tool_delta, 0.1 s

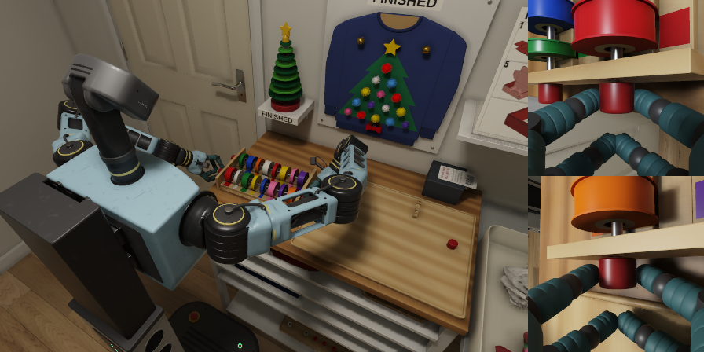R 123 764 722, -60 73 -32, 37 61 70, 23, tips 19 -18 131, 19 21 131, -19 8 127, -19 -6 127. L -207 764 901, 62 70 36, -36 66 -66, 17, tips 19 17 130, 19 -16 131, -19 -5 130, -19 5 130. Base. Camera 802, -3 66 75, 100 4 0

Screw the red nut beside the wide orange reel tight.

R499500500482499493508t500495500i500505500m500508501r500490501 L500501500481500492485t501474487i499539473m500534472r500466472 B500500500
